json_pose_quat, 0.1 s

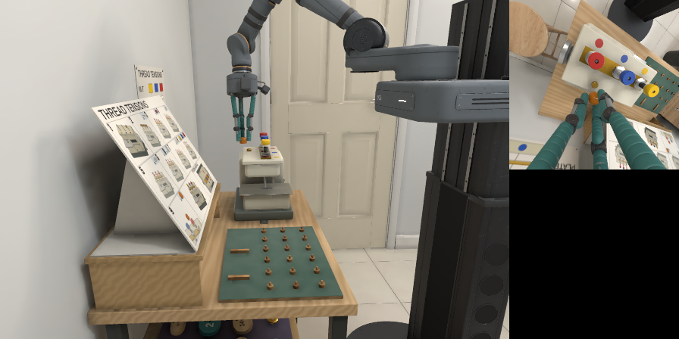R 514 -244 230, 1 18 -98, -94 34 6, 23. Base. Camera 499 831 413, -2 -96 -26, -100 3 -2
{"arm": {"position": [0.514, -0.244, 0.230], "rotation": [0.055, -0.570, 0.816, 0.072], "gripper": 0.023}, "base": [0.000, 0.000, 0.000]}

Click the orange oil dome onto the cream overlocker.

{"arm": {"position": [0.499, -0.247, 0.222], "rotation": [0.050, -0.580, 0.809, 0.077], "gripper": 0.013}}
